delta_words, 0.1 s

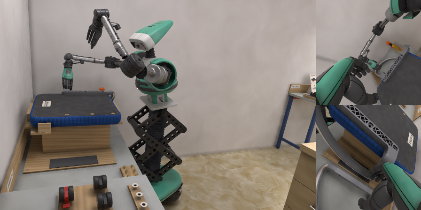R -627 480 1806, -12 96 27, 33 29 -90, 59, tips 15 10 124, 21 84 125, 4 84 125, -13 85 121, -28 87 109. L -368 124 1451, -36 93 8, 14 14 -98, 57, tips 15 -11 124, 21 -83 125, 4 -82 125, -12 -83 122, -28 -85 109. Base. Camera 739, 3 30 95, 99 -10 0

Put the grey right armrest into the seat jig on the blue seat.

R left 6 down 50 away 7 tipleft 1 open 1t500500500i500500500m500500500r500500500l500500500 L right 0t500500500i500500500m500500500r500500500l500500501 B500500500
